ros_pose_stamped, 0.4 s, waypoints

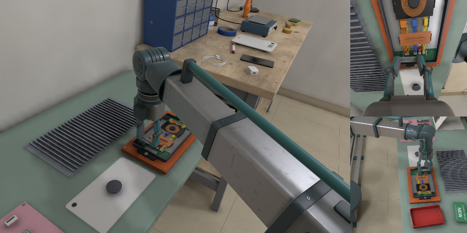R 701 -304 48, 0 0 -100, -100 5 0, 43. Camera 403 129 509, 37 -72 -58, -85 -51 10
pose: {position: {x: 0.7006, y: -0.3043, z: 0.0484}, orientation: {x: -0.691, y: 0.723, z: -0.001, w: 0.000}}
gripper: {position: 0.0428}

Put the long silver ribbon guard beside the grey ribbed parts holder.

pose: {position: {x: 0.7944, y: -0.2699, z: 0.0516}, orientation: {x: -0.594, y: 0.805, z: -0.001, w: -0.001}}
gripper: {position: 0.0336}
